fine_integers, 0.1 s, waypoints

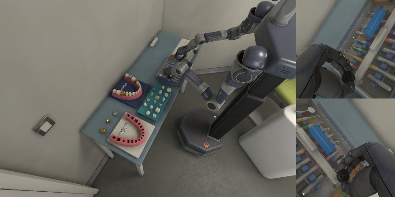R 466 -155 71, 0 1 -100, 94 34 0, 14, tips 6 33 123, 25 62 125, 6 64 125, -10 41 58, -21 40 53. L 471 69 72, 0 0 -100, -86 52 0, 18, tips 16 -30 124, 24 -63 125, 7 -63 125, -10 -40 59, -21 -40 53. Base. Camera 253 869 1025, 24 -48 -84, -89 -45 0
46571,-15452,7137,-17990,-25739,-108,1438,587,3339,12264,2476,6159,12467,617,6394,12494,-957,4078,5837,-2111,3982,5289,47080,6890,7247,-15445,27344,-35,1801,1576,-3006,12378,2423,-6264,12477,658,-6350,12507,-963,-4023,5875,-2137,-4000,5333,0,0,0

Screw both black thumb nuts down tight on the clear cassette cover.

46619,-15646,7091,-18209,-25652,-45,50,2508,5115,11676,2157,5462,12264,586,5368,12092,-1057,4178,5637,-2068,3984,5267,47103,6870,7225,-15447,27349,-2,249,1757,-5784,11190,2156,-4974,12001,514,-4950,11813,-964,-4174,5592,-2137,-4100,5133,3,6,-1
